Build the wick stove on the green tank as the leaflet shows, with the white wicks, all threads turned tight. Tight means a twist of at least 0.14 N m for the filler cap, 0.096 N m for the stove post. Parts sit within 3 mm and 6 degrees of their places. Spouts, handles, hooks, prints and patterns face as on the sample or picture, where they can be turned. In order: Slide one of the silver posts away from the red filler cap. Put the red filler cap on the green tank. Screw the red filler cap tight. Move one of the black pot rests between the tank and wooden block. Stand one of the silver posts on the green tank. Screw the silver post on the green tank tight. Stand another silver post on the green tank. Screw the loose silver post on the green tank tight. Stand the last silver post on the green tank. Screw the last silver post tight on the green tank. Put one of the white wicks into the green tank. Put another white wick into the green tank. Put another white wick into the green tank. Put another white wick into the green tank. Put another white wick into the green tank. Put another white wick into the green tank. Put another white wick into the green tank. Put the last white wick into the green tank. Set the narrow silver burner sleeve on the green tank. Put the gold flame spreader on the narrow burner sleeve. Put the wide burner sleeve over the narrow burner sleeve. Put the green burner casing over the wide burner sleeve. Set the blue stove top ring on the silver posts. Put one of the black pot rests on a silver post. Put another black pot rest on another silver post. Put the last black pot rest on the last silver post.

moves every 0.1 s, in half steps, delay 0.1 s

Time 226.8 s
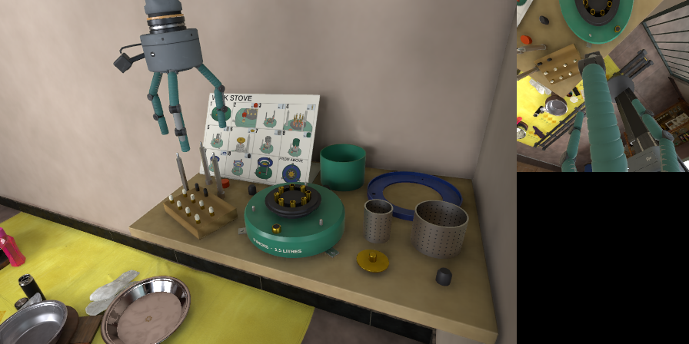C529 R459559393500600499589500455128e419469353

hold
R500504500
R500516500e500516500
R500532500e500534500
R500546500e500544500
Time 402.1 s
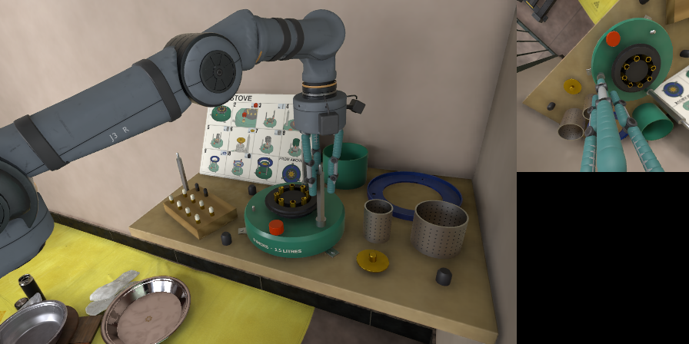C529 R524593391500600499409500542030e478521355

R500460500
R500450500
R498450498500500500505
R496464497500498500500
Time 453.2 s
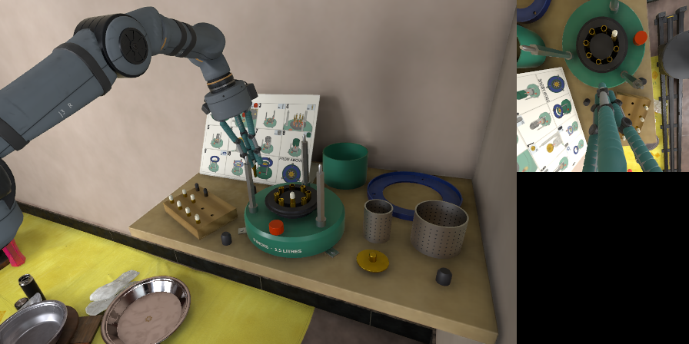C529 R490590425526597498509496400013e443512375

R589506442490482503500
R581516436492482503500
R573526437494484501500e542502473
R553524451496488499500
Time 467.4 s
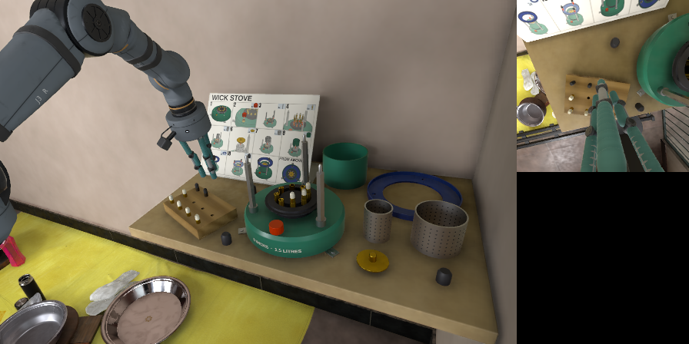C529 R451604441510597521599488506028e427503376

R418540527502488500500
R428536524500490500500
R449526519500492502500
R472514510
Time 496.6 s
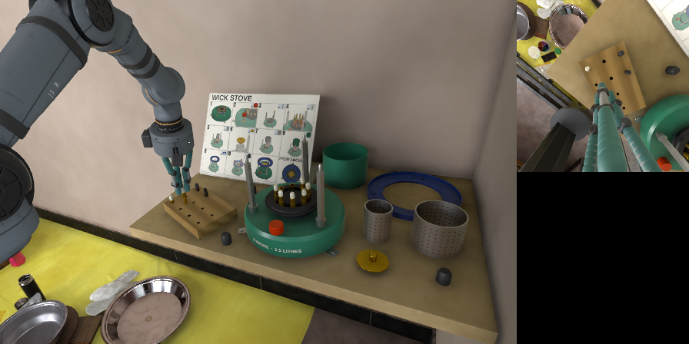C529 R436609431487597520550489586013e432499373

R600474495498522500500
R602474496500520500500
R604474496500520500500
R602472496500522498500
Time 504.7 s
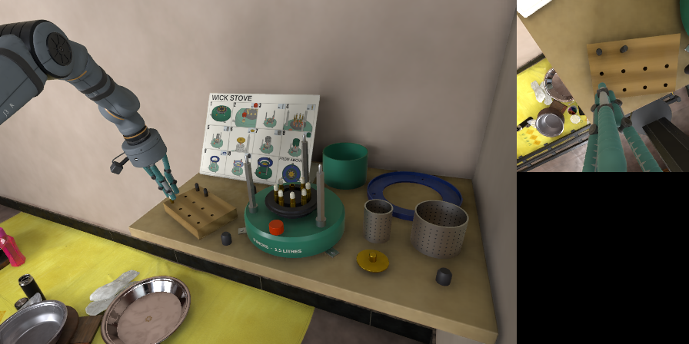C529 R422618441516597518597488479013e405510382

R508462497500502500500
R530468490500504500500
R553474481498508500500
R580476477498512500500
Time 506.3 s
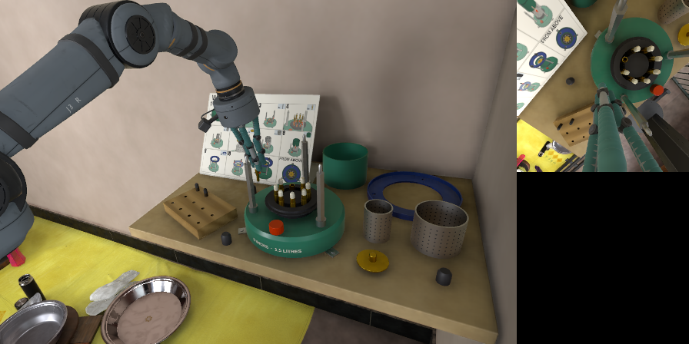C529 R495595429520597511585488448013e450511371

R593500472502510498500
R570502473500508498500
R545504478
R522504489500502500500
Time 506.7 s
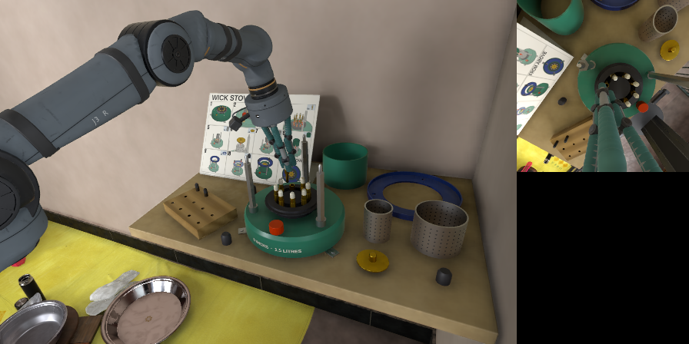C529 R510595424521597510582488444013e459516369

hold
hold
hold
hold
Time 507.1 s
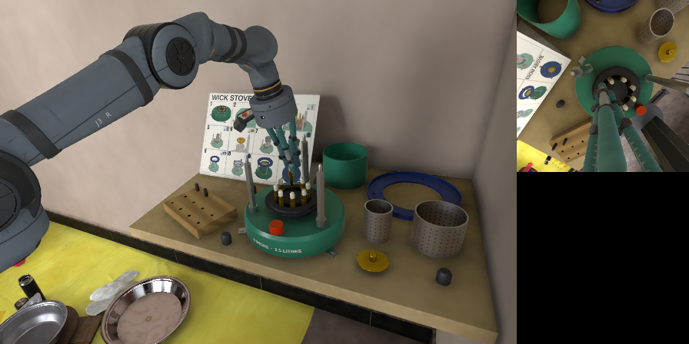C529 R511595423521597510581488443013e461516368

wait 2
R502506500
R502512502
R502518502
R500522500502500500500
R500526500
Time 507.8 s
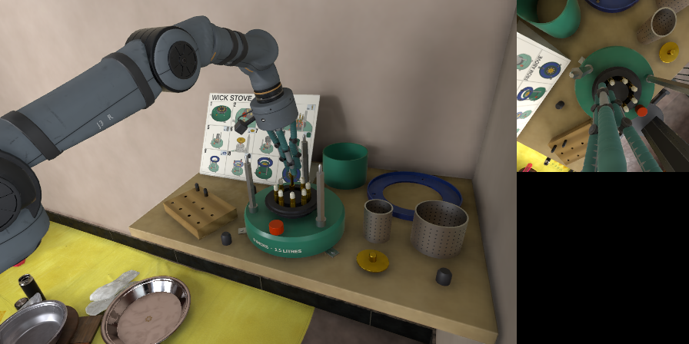C529 R512597423521597510581488443013e461518368

R500528500
R500530500
R500528500
R500518500
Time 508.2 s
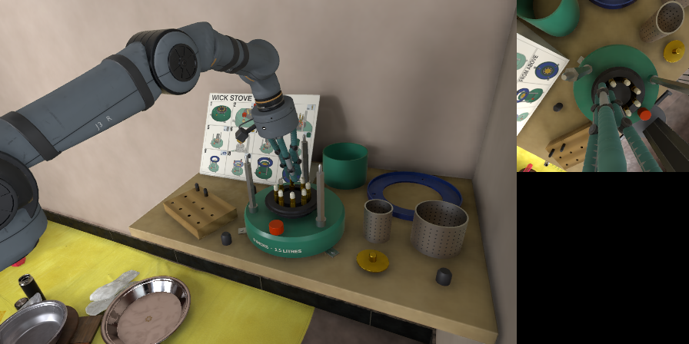C529 R512602423521597511581489443013e461519369

hold
hold
R500508500498500500510
hold
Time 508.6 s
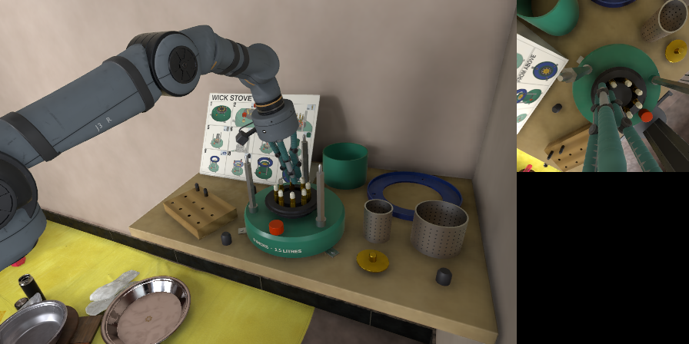C529 R512603423521597511581488443013e461519369

hold
R500506502
R498492502
R496474499
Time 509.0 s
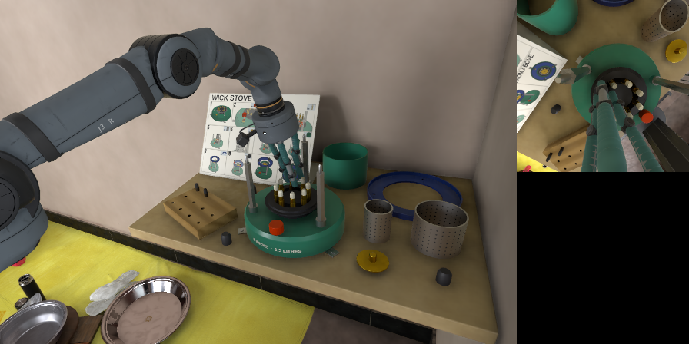C529 R512605423521597510581488443024e461520369

R496458497
R495446495
R497448495
R498456500
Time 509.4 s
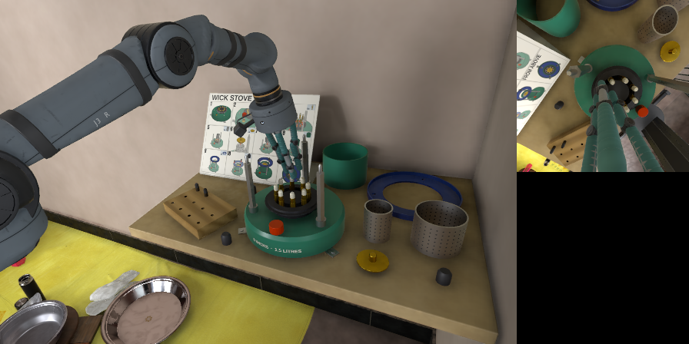C529 R511597422522597510581488443024e460515368

R502472502
hold
hold
R498500500
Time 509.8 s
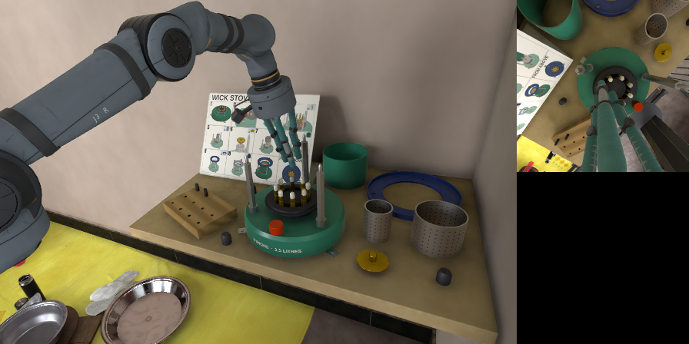C529 R511590422522597510581488443024e461514367

hold
hold
B500497500
B501488500
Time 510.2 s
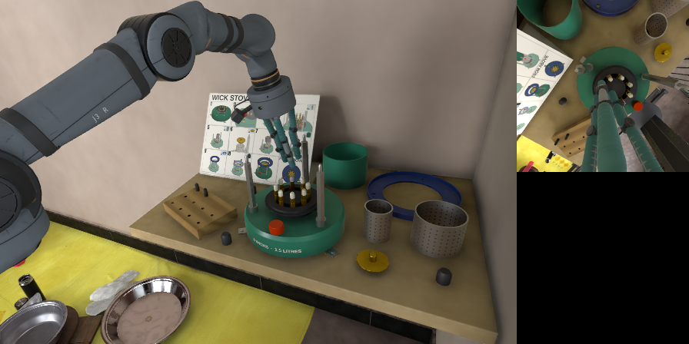C529 R511590422522597510581488443024e460513367

B501475500
R506502499 B500462500
B500451500
B500443500
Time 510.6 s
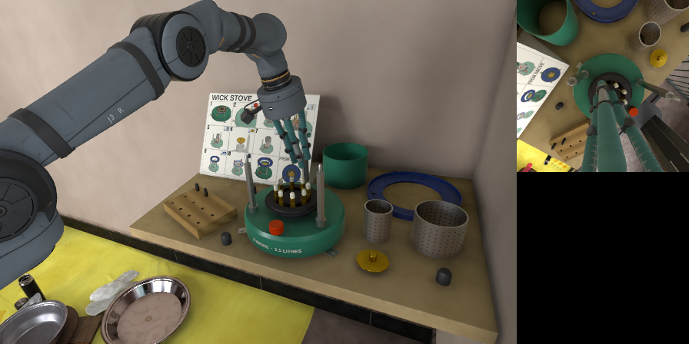C529 R519590419522597510581487443024e469514364

B500439500
B501437500
B501437500
B500440499
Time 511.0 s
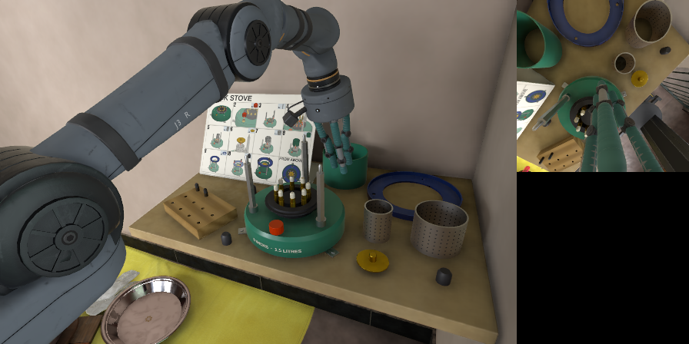C529 R546590406522597510581488443024e498514349

B500447499
B500456500
B500467500
B501479500
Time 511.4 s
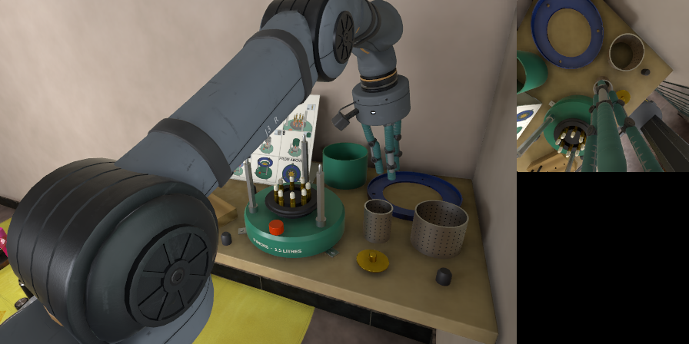C529 R564590396521597510581488443024e514514342

B501491500
hold
hold
hold
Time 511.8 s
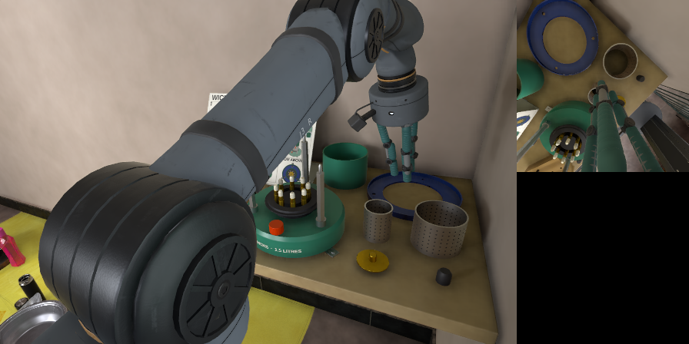C529 R569590395521597510581488443024e518514340

hold
hold
hold
hold
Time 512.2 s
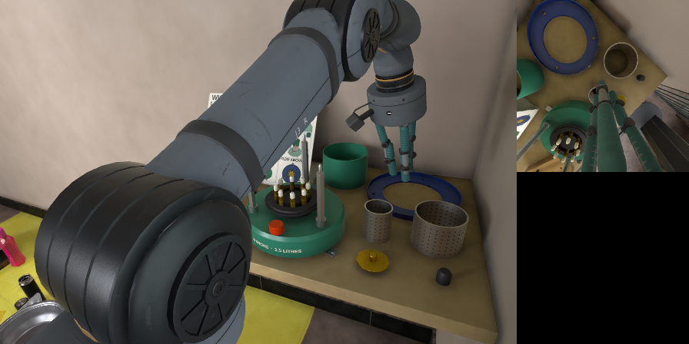C529 R569590395521597510581488443024e518514340

R491518505500496500540
R483538508500492500540
R474558513500486500540
R472566514500484500540
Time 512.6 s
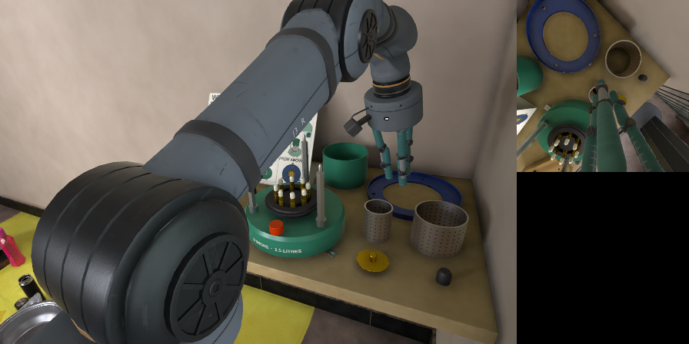C529 R567594395521597511583488446030e517514340

R476560513500486498540
R484542510500492498540
R489522505
hold
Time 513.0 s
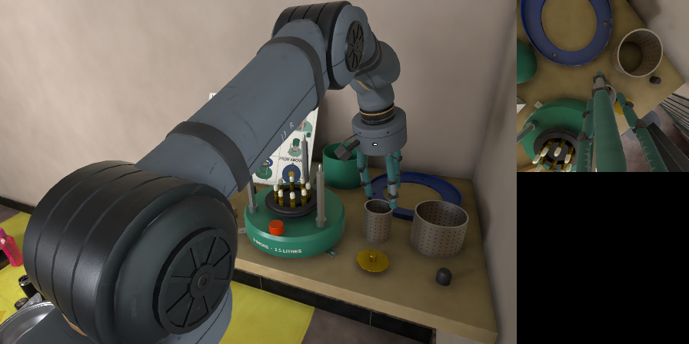C529 R562607398521597512588487454069e515517343

hold
hold
hold
hold
hold
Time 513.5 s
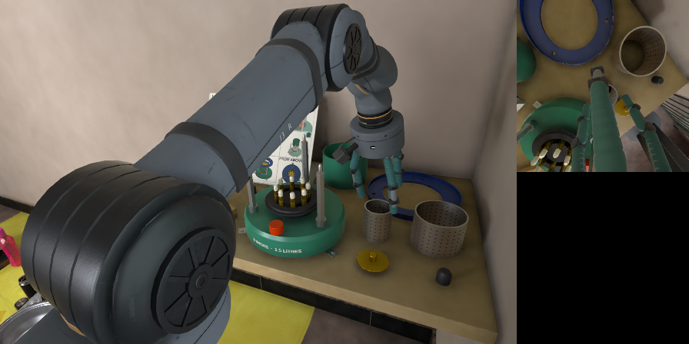C529 R562607398521597513588487454087e515517343

R502510502
R504524503500498502500
R506530503
R506530503
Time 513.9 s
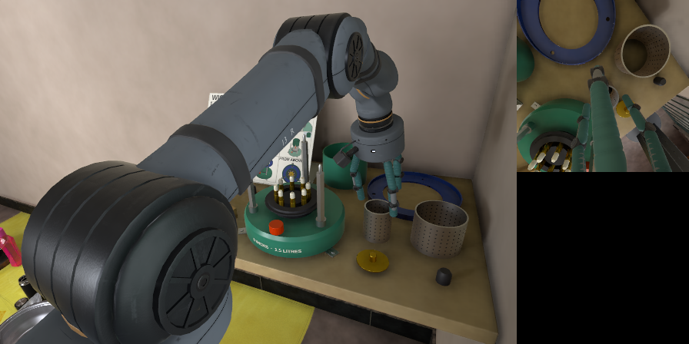C529 R562611399520597512588488454087e516521343

R501526504
R502522502
R502514500
hold
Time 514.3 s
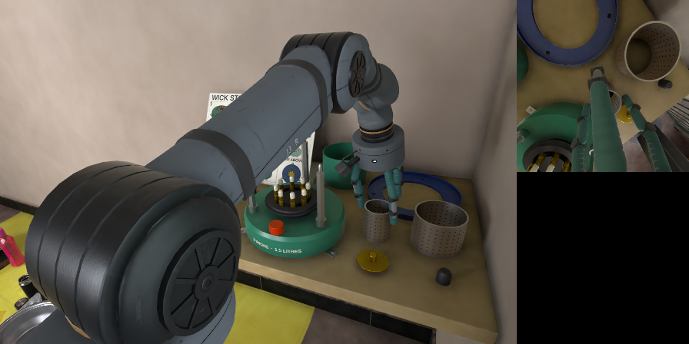C529 R563616399520597512588488455087e517524344

R500500500
R500500500502500500478
hold
R500500500500500500500
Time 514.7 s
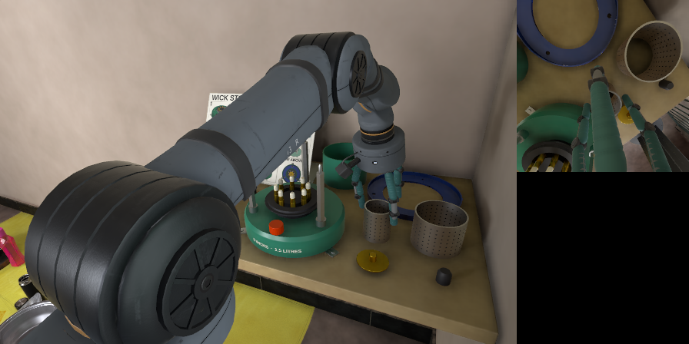C529 R563616399520597513588488454083e517524344

hold
hold
hold
R500496500500500500492
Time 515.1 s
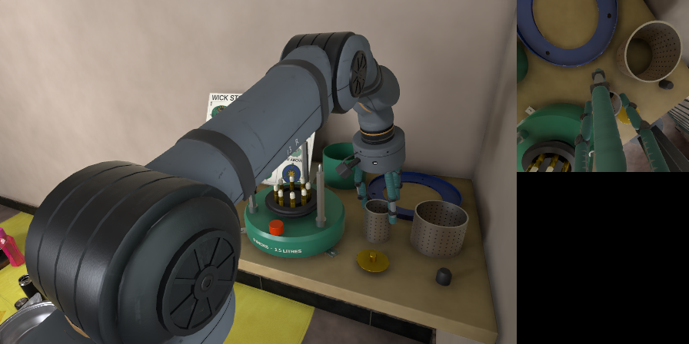C529 R563616399520597513588488455072e517524344

R498478502
R494454503
R481428507500498500500
R468412514
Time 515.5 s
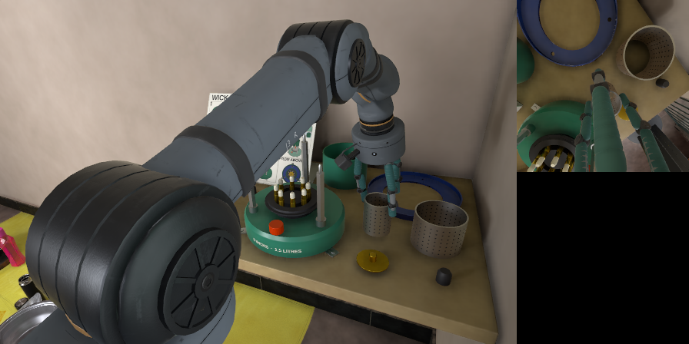C529 R562609400520597513588488455072e516521343

R451406521498496500500
R440412526498494500500
R427422528498494500500
R419432529498494502500
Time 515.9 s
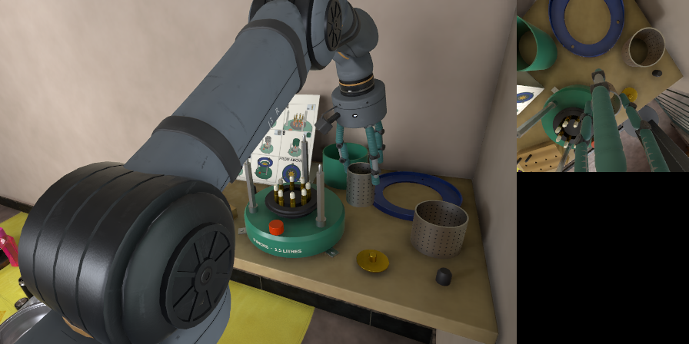C529 R551590405520597514590488458072e509510343

R409444530500494502500
R405456529500494500500
R399470529500492500500
R397484526500492500500
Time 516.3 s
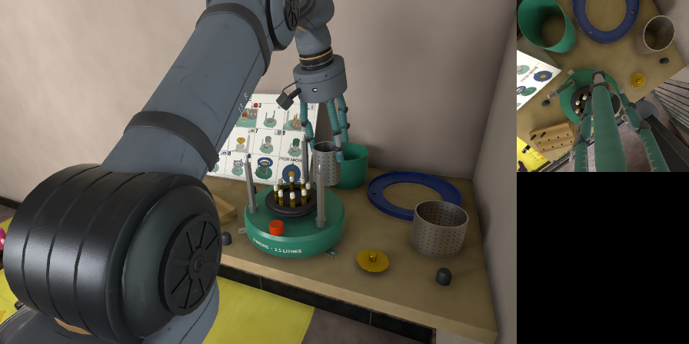C529 R532579411519597515592488462072e498504345

R410502522500494500500
R429514515500496500500
R461522507
R486522502
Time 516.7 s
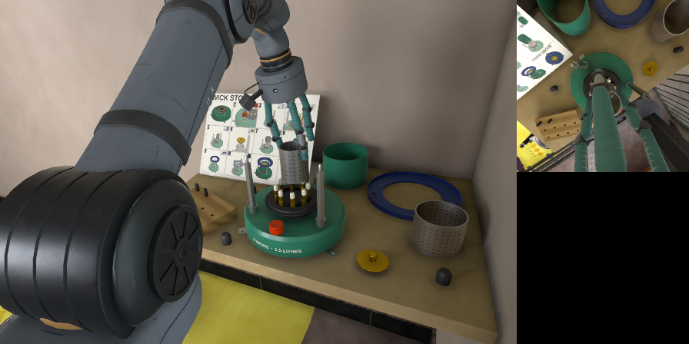C529 R514579416518597515593488466072e486502347

R498516500
hold
hold
R500498500
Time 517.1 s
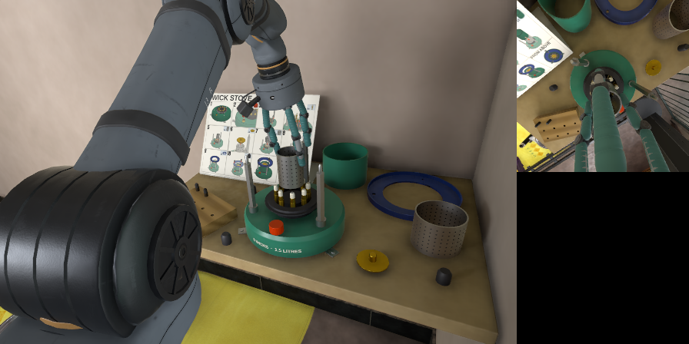C529 R513582416518597515593488466072e485502348

hold
hold
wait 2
R502506502
R502514502
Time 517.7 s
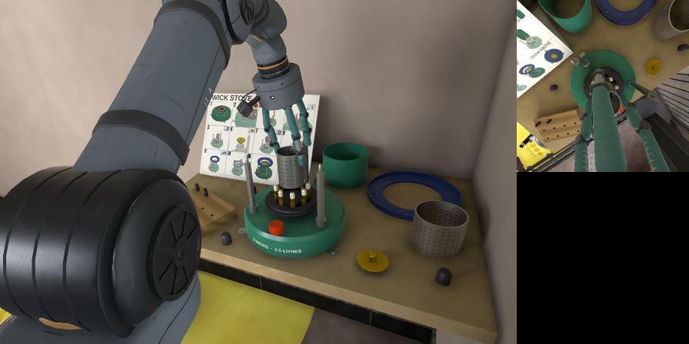C529 R514582416518597515593488466072e485502348

R502520502
R500520500
R500520498
R500522500
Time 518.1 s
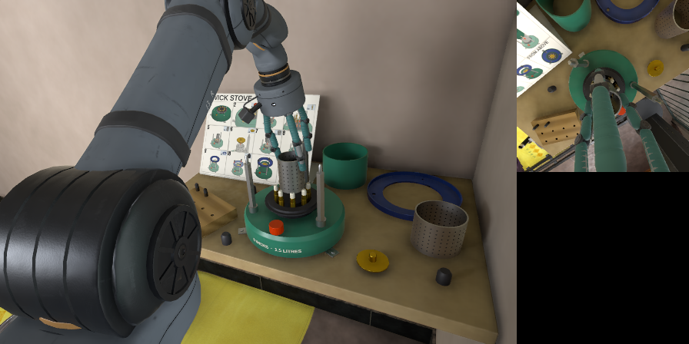C529 R514586416518597515593488466072e486503349

R500522500
R500522500
R500520500
R500518500502500502500
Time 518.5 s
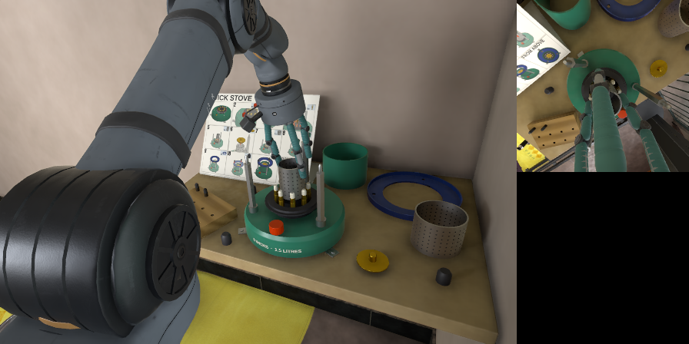C529 R514591416518597515593488466072e486505349

R500512500
R502504498500500500500
hold
hold
